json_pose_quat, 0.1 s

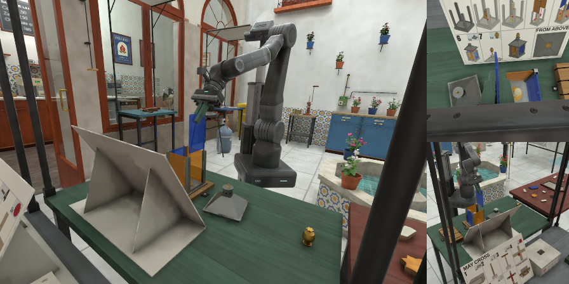R 315 -372 1087, 51 -42 -75, -64 -77 0, 2. Camera 997 -379 1192, -96 10 -26, 9 99 4
{"arm": {"position": [0.315, -0.372, 1.087], "rotation": [0.120, 0.880, -0.317, 0.332], "gripper": 0.002}}

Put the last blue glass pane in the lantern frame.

{"arm": {"position": [0.315, -0.372, 1.076], "gripper": 0.000}}
